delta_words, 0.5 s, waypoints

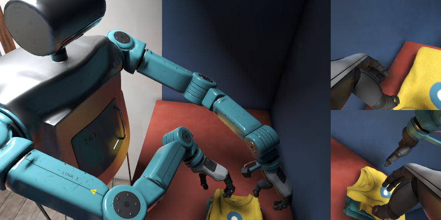R 167 729 502, 13 99 -5, 91 -14 -39, 48, tips 15 15 124, 21 78 126, 4 79 125. L 318 730 464, -16 98 9, -86 -18 48, 48, tips 15 -15 124, 21 -78 125, 4 -78 125. Base. Camera 886, 1 63 78, 100 -1 0

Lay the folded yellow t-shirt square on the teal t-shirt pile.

R left 98 up 58 away 23 tipaway 1 tipleft 3t500500500i500500500m500500500 L left 105 up 134 away 52 tipnear 1 cw 4 tipright 2 open 1t500500500i500500500m500501500 B500500500
